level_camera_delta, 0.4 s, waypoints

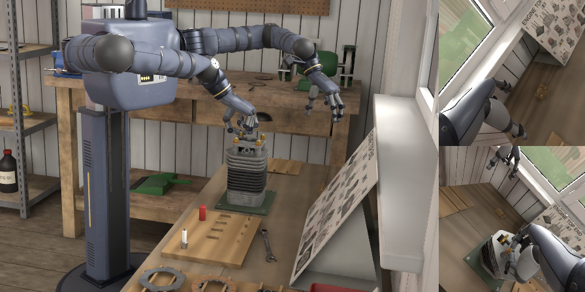R 80 432 1527, 1 100 0, 100 -1 -1, 1, tips 17 35 106, 19 57 108, 6 45 63, -10 43 56, -22 42 51. L 341 401 1698, -1 100 0, -73 -1 68, 94, tips 15 8 124, 24 -101 125, 6 -101 125, -10 -41 66, -21 -39 60. Base. Camera 608, 1 29 96, 100 -4 0

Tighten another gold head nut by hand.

R500501500500500500505t499496500i500504500m500499501r500500500l501499501 L500500500500500500500t500500500i500500500m500501500l500500500 B500500500
